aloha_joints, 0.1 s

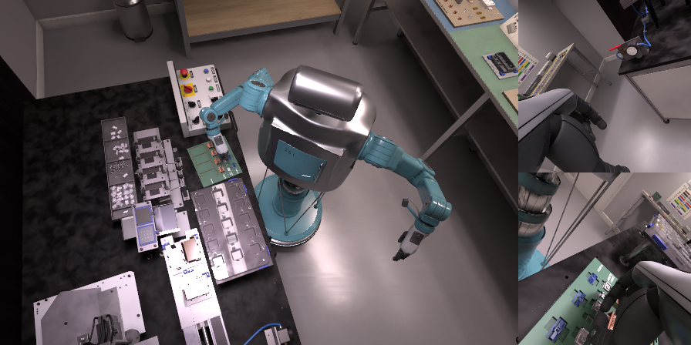R joints -49 10 41 125 76 -76 -84, 125 -354 202, 0 0 -100, 61 79 0, 0, tips 19 36 106, 19 55 108, 7 44 67. L joints -29 37 67 139 72 -92 -2, 265 465 424, 0 0 -100, -100 -1 0, 39, tips 15 -10 124, 15 -84 125, 6 -44 74. Torso joints 319. Base. Camera 798 84 1634, -42 -15 -89, -45 89 6
[-0.511, 0.645, 1.169, 2.420, 1.249, -1.603, -0.027, 0.41, 0.015, -0.010, 0.124, 0.015, -0.084, 0.125, 0.006, -0.044, 0.074, -0.850, 0.183, 0.713, 2.189, 1.319, -1.333, -1.474, 0.00, 0.019, 0.036, 0.106, 0.019, 0.055, 0.108, 0.007, 0.044, 0.067, 0.319, 0.000, 0.000, 0.000]

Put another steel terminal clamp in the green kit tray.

[-0.511, 0.645, 1.169, 2.420, 1.249, -1.602, -0.028, 0.41, 0.014, -0.009, 0.124, 0.015, -0.083, 0.125, 0.006, -0.044, 0.074, -0.836, 0.181, 0.694, 2.152, 1.314, -1.319, -1.501, 0.01, 0.019, 0.039, 0.105, 0.019, 0.053, 0.107, 0.007, 0.044, 0.067, 0.319, 0.000, 0.000, 0.000]
